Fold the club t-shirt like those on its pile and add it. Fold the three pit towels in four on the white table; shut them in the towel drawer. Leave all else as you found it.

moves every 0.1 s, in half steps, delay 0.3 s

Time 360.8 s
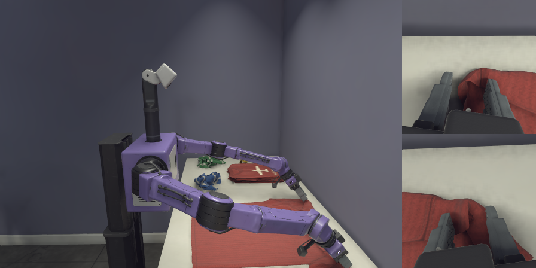C512 R617657449558578523523511403041e507589416 L630657567557578475472489405041e521599609

R458396498492510520500 L455394509509490519500
R449398502492510527507 L444398505510490524506
R436408509491510531500 L428408499509490531500
R422416519491510533505e486448495 L413416496510490533505
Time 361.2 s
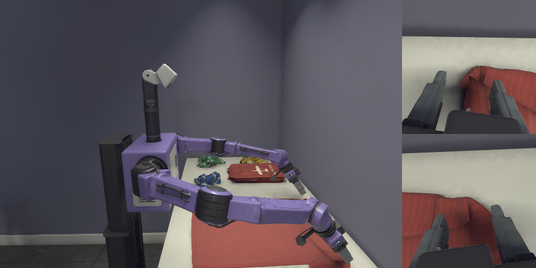C512 R615647447555582518519509402054e506583413 L627647569554582480477491403055e520593613

R411424525493508532500 L398424494508490533500
R406428529495508530504 L389428491507492531504e484456528
R403430531494508528500 L387430490506492527500
R401432534494508526503 L386432488506494525504
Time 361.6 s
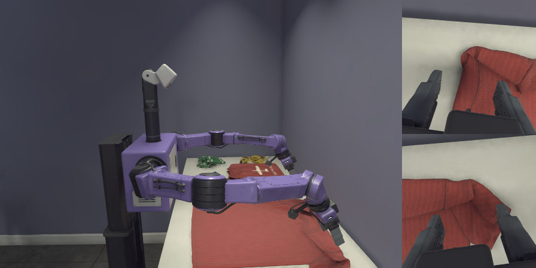C512 R605631448542590511512507401066e504572412 L616631569542590487484493402066e519583616

R402434536495506524500 L386434488506494523500
R402436536495506524504e476460495 L384436487506494523503e475454524
R402436536497504523500e476462495 L384436487506494523500e474456521
R400438536497504521503e475462498 L384436487506494523503e474454519
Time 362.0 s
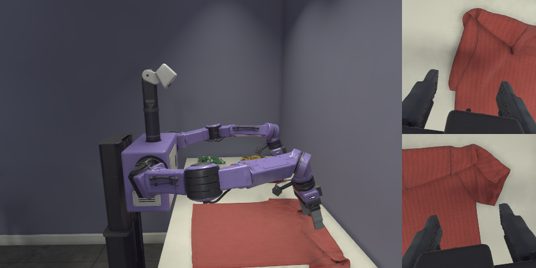C512 R589619453528596506506505400073e500564410 L598619568528596492490495401074e516575622

R402436536497504521500e475458500 L384436487505496521500e471450517
R400438538495506522503e476458504 L384438487505496521503e471450515
R400436538497506521500 L384436487505496519500e468448514
R404438537496504519500 L388440488505494519500e469448509
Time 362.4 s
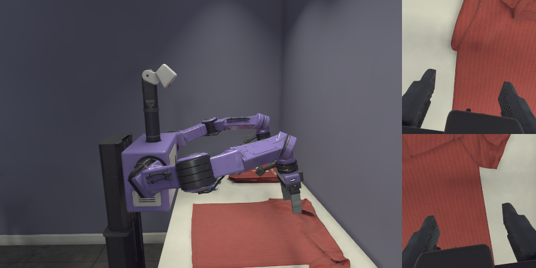C512 R573608459517599504503503400080e495558409 L579608566516599496494497400080e511568626

R421448531497504515500 L405448490504496516500e473456506
R442462522497502513500 L428462490503496514500
R464480513 L457478494
L483490496501500506503
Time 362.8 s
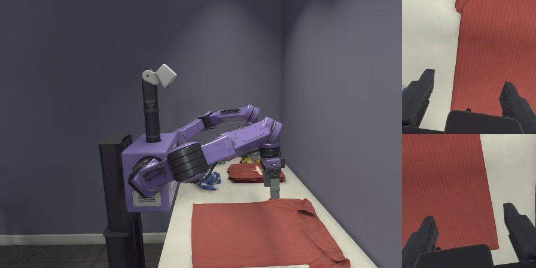C512 R557598465506600501499501400083e490551409 L560598564506600499497499400083e506559629

hold
hold
hold
hold
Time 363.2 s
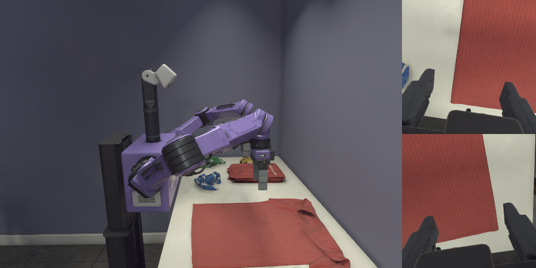C512 R549593467501600500498500400083e488547410 L551593563501600500498500400086e503555630

R500498502
hold
hold
R500500500
hold
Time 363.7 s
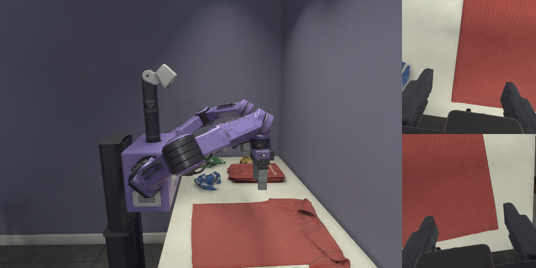C512 R549593468500600500498500400083e488547410 L551593563500600501498501400086e503555629

hold
B497500500
B488500500
B475500500
B462500500
B452500500
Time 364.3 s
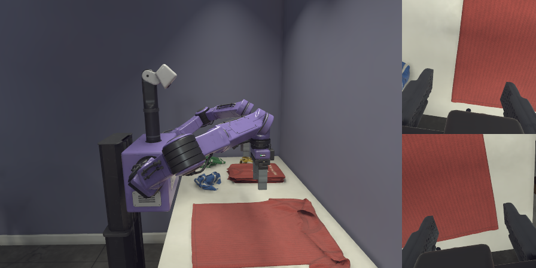C512 R549593468500600500498500400083e488547410 L551593562500600500498500400086e503555629

B444500500
L496498501 B439500500
B437500500
B438500500
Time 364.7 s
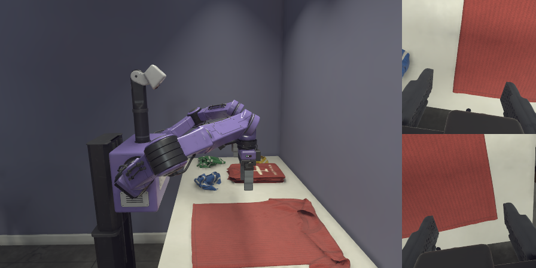C512 R534593468500600500498500400083e473547411 L536593563500600501498501400086e488555630

B442500500
B448500500
B458500500
B469500500
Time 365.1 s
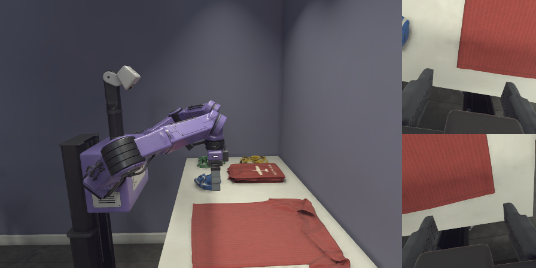C512 R507593469500600500498500400083e446547411 L509593564500600500498500400086e461555630

B482500500
hold
hold
hold
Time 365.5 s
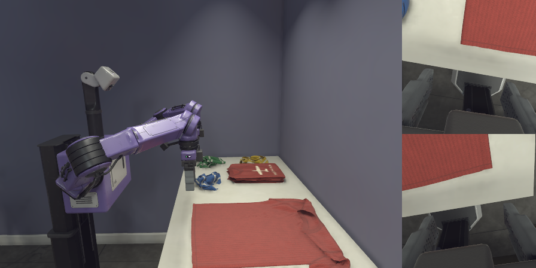C512 R489593469501600500498500400083e427547412 L490592564501600500498500400086e442555631

hold
hold
R493518496500500500497 L490518500500500500494
R491544488500500500488 L487544499500500500485
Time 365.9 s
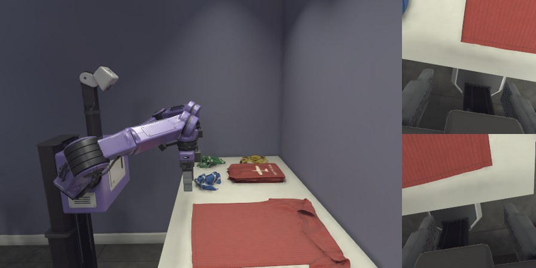C512 R487593469500600500498500400083e426547412 L489593564500600500498500400086e441555631

R487576480 L481576498
R481596474500500500491e487550462 L475596498500500500491e500546525
R477608471e486558460 L468608497e500554525
R475612471500500500491e484560461 L467612498498500500491e500556525
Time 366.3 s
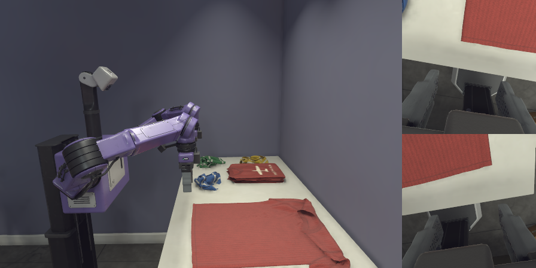C512 R486596469500600500499500400071e426548411 L488596564500600501498501400071e441556632

R475612471e481558463 L466612496e499554521
R475614471500500500490 L467614498498500500490e500554516
R474614469 L466614496e499550515
R475610471500500500497 L467610498500500500497e500546510
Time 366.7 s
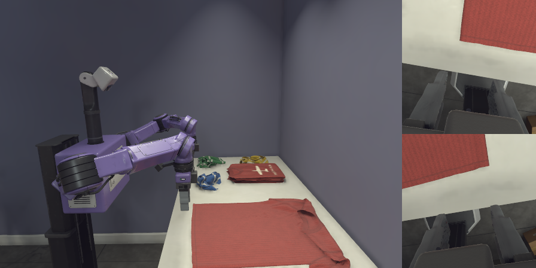C512 R483613464500600500498500400053e423557405 L483613564500600501498501400053e441564636

R480592476 L472590496e500542510
R486568483 L479568499e499530506
R491538490 L487538499e499518504
R495518495 L494518501
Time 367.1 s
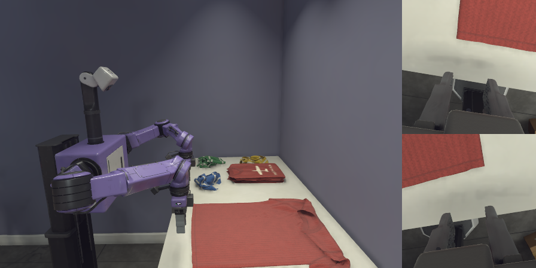C512 R479632459500600500498500400040e420566400 L478632563500600500498500400040e441572638

hold
hold
hold
R510510500 L508510500
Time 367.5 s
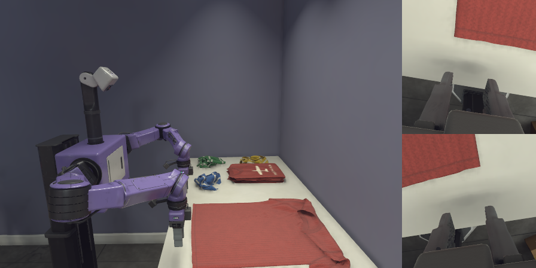C512 R477640457500600500498500400040e419570398 L475640563500600500498500400040e441576639

R519522502 L518522498
R532538503 L530538497
R542548502 L539550499
R548556503502502500500 L543558498
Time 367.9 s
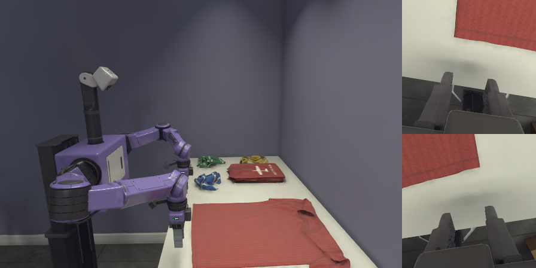C512 R477641456500600500498500400040e419570398 L475641563500600500498500400040e441576639

R548558503 L545560498
R548558503 L545560498e520532481
R548556503 L543556498500498498500
R542548502 L534546498
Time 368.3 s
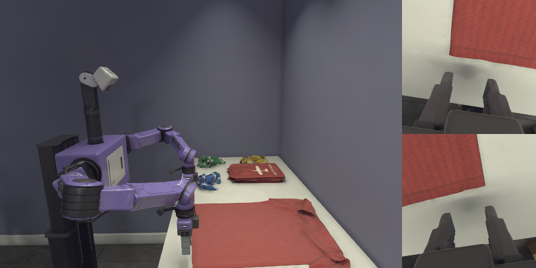C512 R484649457500600500498500400040e425571401 L482650562500600500498500400040e444579636

R530536503 L526536498
R516524500 L515524501
R506516501 L506516499
R502512500 L502512500
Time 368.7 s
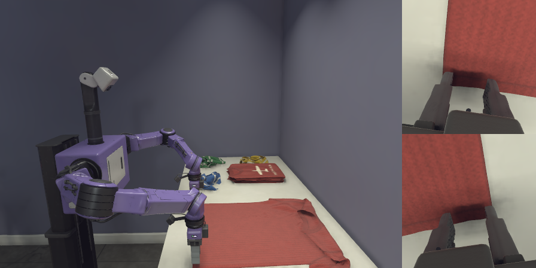C512 R492659457500600500498500400040e432573405 L489659562500600500499500400040e447584633

R500510500 L500512500
R500512500 L500512500
R498510500 L498510500
R490508502 L492508502
